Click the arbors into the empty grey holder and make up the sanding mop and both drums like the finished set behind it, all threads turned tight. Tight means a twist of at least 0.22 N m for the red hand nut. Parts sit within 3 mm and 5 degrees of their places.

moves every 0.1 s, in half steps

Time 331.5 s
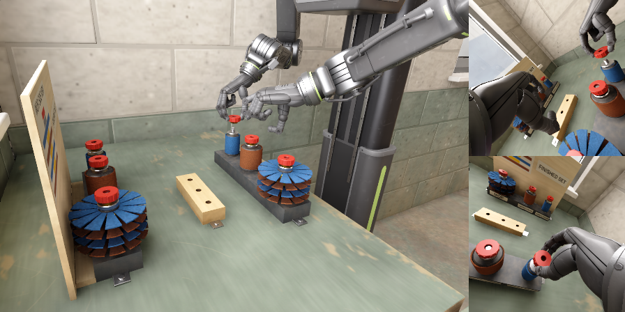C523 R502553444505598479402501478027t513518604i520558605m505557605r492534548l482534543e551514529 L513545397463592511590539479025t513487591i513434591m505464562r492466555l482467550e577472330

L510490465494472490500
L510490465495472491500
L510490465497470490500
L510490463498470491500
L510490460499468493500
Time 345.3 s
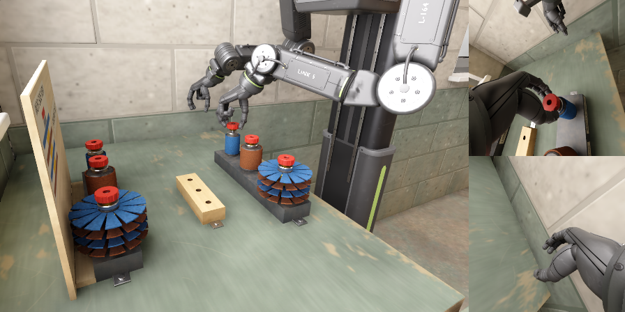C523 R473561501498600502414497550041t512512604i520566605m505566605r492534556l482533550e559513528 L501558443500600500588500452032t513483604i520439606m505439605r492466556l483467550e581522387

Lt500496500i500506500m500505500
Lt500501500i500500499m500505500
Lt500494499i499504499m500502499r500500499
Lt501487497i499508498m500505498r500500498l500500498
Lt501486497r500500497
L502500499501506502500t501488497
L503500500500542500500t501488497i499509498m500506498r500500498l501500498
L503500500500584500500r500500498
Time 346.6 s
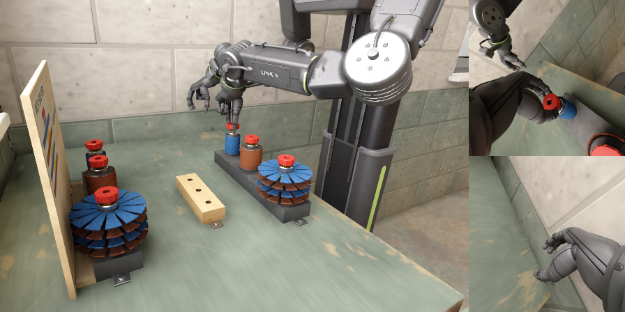C523 R472561500498600502414497550041t512512604i520566605m505566605r492534556l482533550e559513528 L501558444500600499509499400027t513481604i520441606m505442605r492467550l482467545e555511371

L506498500502628499500t501483495l500499499e358410506
L504498499502626499500l500499499e353396522
L504496499500626497500e364394550
L503496497499624498500t502481496i499510498r500499499l500499499e390412575
L504496499500624500500e407418595
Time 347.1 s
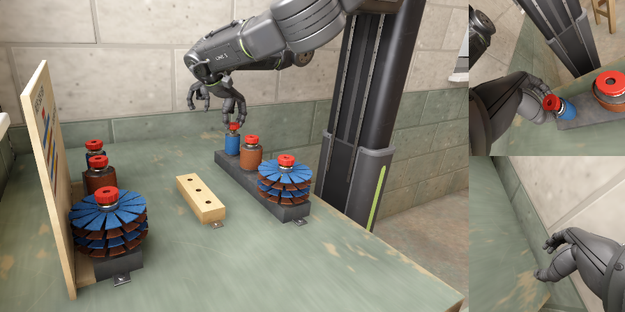C523 R472561501498600502414497551041t512512604i520566605m505566605r492534556l482533550e559513528 L502558444500600500428500430026t512481604i520442605m504443605r492466548l482466544e526490378

L504496499502626499500t502487498i499507499m501504499e417410610
L503498497502618499500t502487497r499499499e430404615
L502498496499582498500
Le481464545
L503498495500512500500t501486497i499509498m500506498
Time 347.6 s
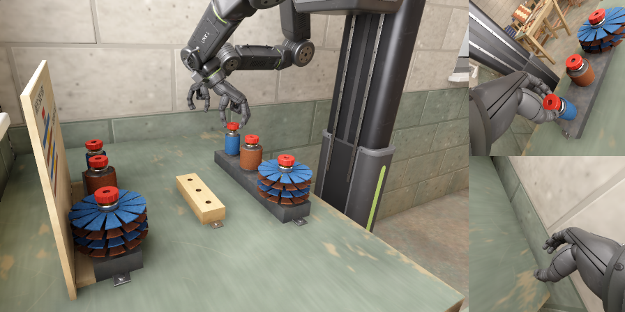C523 R473561501498600502414497551041t512512604i520566605m505566605r492534556l482533550e559513528 L502558444501600500400501506027t513481605i520441606m505442605r491464547l482465543e513474397

Lt501487497m500505498
Lt501485497m500506498
L503498497500492500500t501488497i499507498m500505498
L504498499500456500500t501496499i500502499m500502499e516528457
L503498500500416500500t501501500i500499500m500499500e538558418
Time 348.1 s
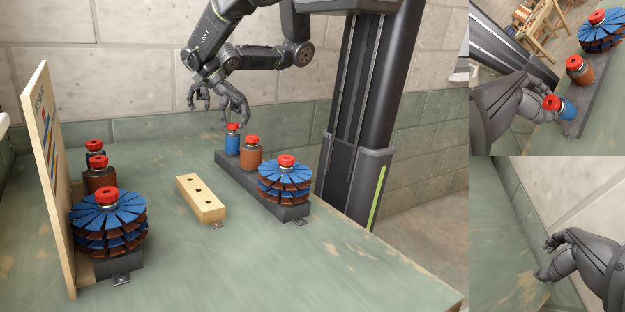C523 R472561501498600502414497550041t512512604i520566605m505566605r492534556l482533550e559513528 L502558444500600500400500500028t511482604i520441606m506441605r491464547l482465543e513475396

L503498497500386500500t501501500i500498500m500499500e560578391
L502500496500376500500t501501500i500498500m500498500
L502500496500372500500t501502500i500497500m500498500e567548393
L500500500501372502500t501504500i500496500m500497500
L498498501501372502500t501502500m500497500
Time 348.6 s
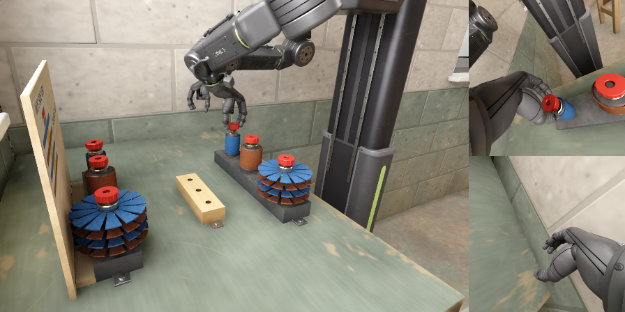C523 R473561500498600502414497550041t512512604i520566605m505566605r492534556l482533550e559513528 L502558443500600499439500421035t512485604i520437606m506438606r491464547l482465543e526487373

L500498500501372502500
L502498499501372502500i500499500r500501502l500501502
L506498500503374500500r500502505l500502504e574536448
L505496503504374502500t500499500r500501505
L503496503503374503500i500501500l500500503
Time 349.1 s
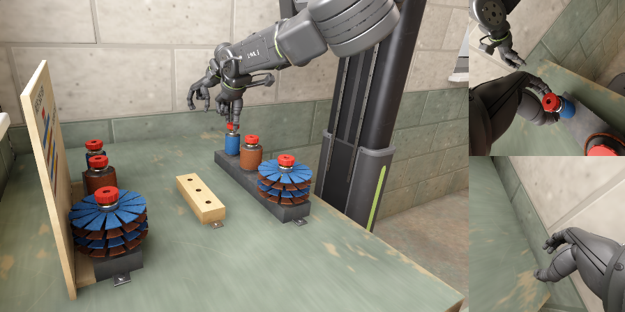C523 R472561500498600502414497550041t512512604i520566605m505566605r492534556l482533550e559513528 L501558443501600499521498402038t513486604i520435606m506436605r491466550l482467546e541493359

L501496502501372504500r500500502l500500502
L500498497501378504500r500500502l501500502
L500498497501412504500
Lm500501500r500500502l501500501
Ll500500501
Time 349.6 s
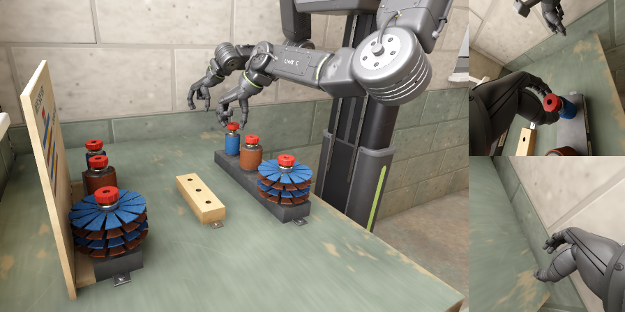C523 R473561501498600502414497550041t512512604i520566605m505566605r492534556l482533550e559513528 L501558443501600500587500450036t513485604i520436606m506436605r491466554l482467549e560510367

Ll500500501
Lr500500501
Lt500497500i500504500m500503500
Lt500495500i500506500m500505500
Li500507500m500505500
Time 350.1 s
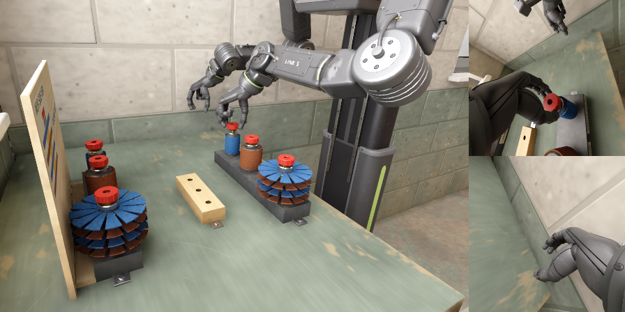C523 R473561500498600502414497550041t512512604i520566605m505566605r492534556l482533550e559513528 L501558443500600500588500452031t513483604i520439606m506439605r491466555l482467550e561511367

Lt500496500i500502500m500506500
Lt500501500m500506500
Lt500494499i499506499m500503499
Lt501487497i499510498m499505498r500500497l500500498
R503498500 Lt501481495i499511497m499507496l501500498
L504498499500506500500t501487497i499508498m500505498
L503498500500542500500r500500498l501499498
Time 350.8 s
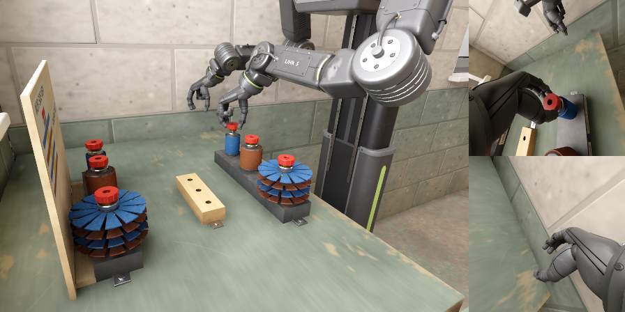C523 R473561501498600502414497550041t512512604i520566605m505566605r492534556l482533550e559513528 L501558443500600500587500450027t513481604i520441606m505442605r491466553l482467548e560511367

L504498502500584500500i499509498r500500498
L504500502500614500500r500500498l500500498
L504498502502624499500t502487497r500500498l500500498
L503498500502626499500t503485496i499510497m500507497r500500498
L502498499500624497500t504484496i499511497m499508497r500500498l500499498
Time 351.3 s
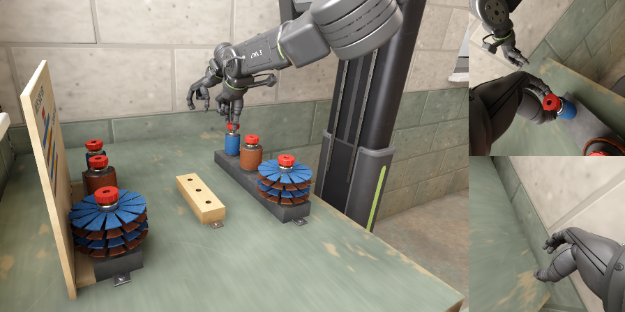C523 R472561500498600502414497551041t512512604i520566605m505566605r492534556l482533550e559513528 L501558444500600500527500404026t511481604i520441606m505442605r492466550l482466545e540492359

L503498497500624500500t504483496r500499498
L504496499502626499500i498512497
L507498499502628499500m500508497l500499499
L506498498500628497500
L504498499502626499500r500499499
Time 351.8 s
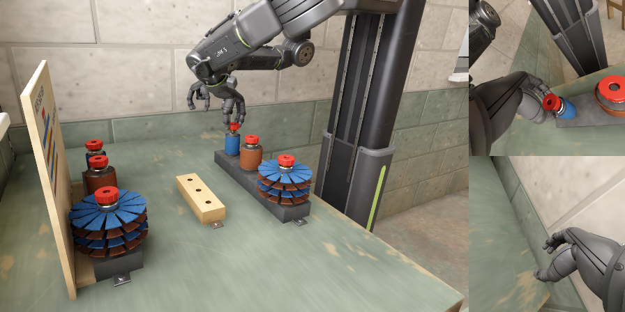C523 R472561501498600502414497551041t512512604i520566605m505566605r492534556l482533550e559513528 L501558444500600500436500423026t512480604i519441606m504442605r492465548l482465543e525486373

L507496499502626499500e450482605
L507496499500626500500e440444611
L505496496498620501500t503488497i500509498m501505498e438420616
L502496496498582501500t503485497e456432587
L500496494497542500500t502487497i500508498m500504499
